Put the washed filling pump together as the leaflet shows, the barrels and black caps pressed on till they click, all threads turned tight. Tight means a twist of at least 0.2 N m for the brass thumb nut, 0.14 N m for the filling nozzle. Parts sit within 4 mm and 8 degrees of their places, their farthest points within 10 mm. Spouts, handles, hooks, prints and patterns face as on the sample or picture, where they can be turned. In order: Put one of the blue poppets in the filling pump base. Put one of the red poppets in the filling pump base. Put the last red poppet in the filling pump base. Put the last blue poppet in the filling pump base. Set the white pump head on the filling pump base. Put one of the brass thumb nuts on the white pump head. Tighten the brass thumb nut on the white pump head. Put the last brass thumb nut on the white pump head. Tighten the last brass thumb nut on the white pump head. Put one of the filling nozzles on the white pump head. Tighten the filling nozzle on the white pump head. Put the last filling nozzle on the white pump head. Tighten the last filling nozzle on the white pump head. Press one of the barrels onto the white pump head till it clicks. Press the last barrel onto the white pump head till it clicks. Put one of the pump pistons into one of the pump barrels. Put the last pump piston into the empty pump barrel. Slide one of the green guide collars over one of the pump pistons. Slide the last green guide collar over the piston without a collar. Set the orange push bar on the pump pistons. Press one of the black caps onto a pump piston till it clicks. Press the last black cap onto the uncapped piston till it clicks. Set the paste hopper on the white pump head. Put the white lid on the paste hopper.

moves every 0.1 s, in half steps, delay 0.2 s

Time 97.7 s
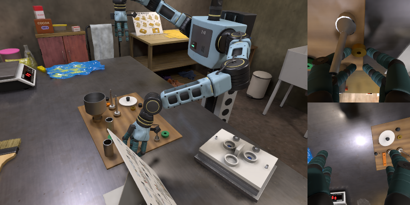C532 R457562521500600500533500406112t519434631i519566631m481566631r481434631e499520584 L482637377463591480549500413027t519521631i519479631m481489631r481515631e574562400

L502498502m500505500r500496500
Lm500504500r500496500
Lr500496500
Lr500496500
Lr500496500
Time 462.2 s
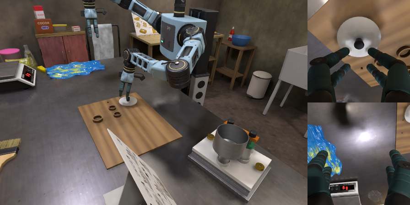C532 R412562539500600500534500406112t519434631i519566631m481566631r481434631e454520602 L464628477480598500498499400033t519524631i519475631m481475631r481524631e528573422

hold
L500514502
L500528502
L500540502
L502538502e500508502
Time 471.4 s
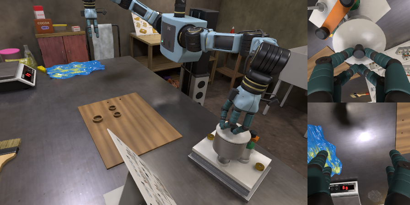C532 R412562539500600500534500406112t519434631i519566631m481566631r481434631e454520602 L562590362480598502495501400014t519516630i519485631m481495630r481505630e599544432

hold
L500498502
hold
hold
hold
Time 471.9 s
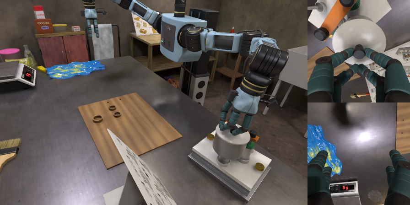C532 R412562539500600500534500406112t519434631i519566631m481566631r481434631e454520602 L561591362481598502495501400014t519515630i519485630m481495630r481505630e599544432

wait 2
L500496502t500491497i500515494m500514493r500486493
L500494502t500498500i500504499m500503499r500497499
Lt500501500i500499500m500498500r500502500
Lt500503500i500497500m500497500r500503500
Lt500506500i500494500m500491500r500509500
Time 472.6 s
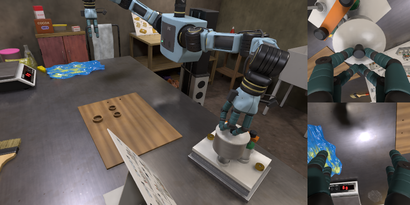C532 R412562539500600500534500406112t519434631i519566631m481566631r481434631e454520602 L561590361480598502495501400016t519517630i519484631m481494630r481506630e599544432

Lt500511500i500490499m500484500r500516500
Lt500508501i500493500r500515501
Lt500502500i500497500m500490500
L500494502t500503500i500495500m500490500r500510500
L501474504t500515500i500483500m500481500r500519500
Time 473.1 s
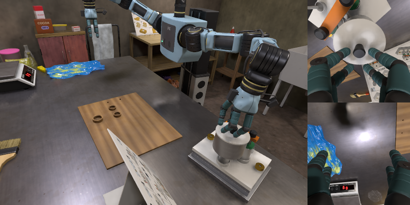C532 R412562539500600500534500406112t519434631i519566631m481566631r481434631e454520602 L561590362480598502495501400036t519527631i519475631m481479631r481521631e599544432

L499450506t500521500i500477500m500476500r500524500
L491426519t500517500m500481500
L477416535
L458432560
L443458582e521498519
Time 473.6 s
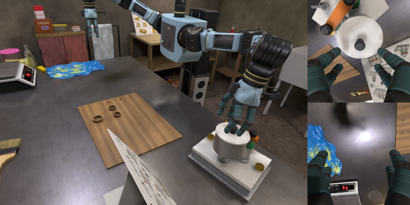C532 R412562539500600500534500406112t519434631i519566631m481566631r481434631e454520602 L560581363480598502495501400076t519546631i519455631m481455631r481545631e599542432

L434478596
L432488596
L441492585
L451494569
L472496544
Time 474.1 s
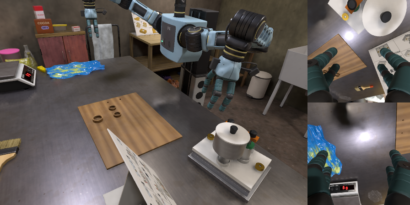C532 R412562539500600500534500406112t519434631i519566631m481566631r481434631e454520602 L547573381481598501496500400080t519548631i519452631m481452631r481548631e604541437

L487498524
L497498508
hold
hold
hold
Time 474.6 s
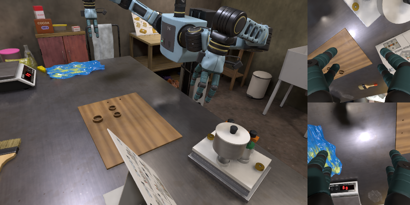C532 R412562539500600500534500406112t519434631i519566631m481566631r481434631e454520602 L542573388480598502495501400080t519548631i519452631m481452631r481548631e605541438

hold
hold
hold
hold
hold
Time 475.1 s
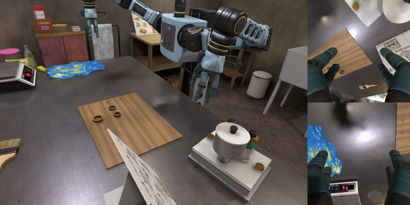C532 R412562539500600500534500406112t519434631i519566631m481566631r481434631e454520602 L542573388480598502495501400080t519548631i519452631m481452631r481548631e605541438

hold
hold
hold
hold
hold
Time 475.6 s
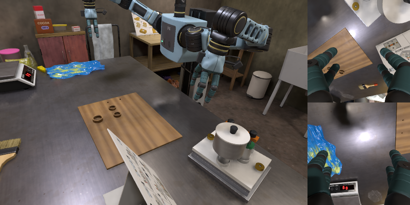C532 R412562539500600500534500406112t519434631i519566631m481566631r481434631e454520602 L542573388480598502495501400080t519548631i519452631m481452631r481548631e605541438

done
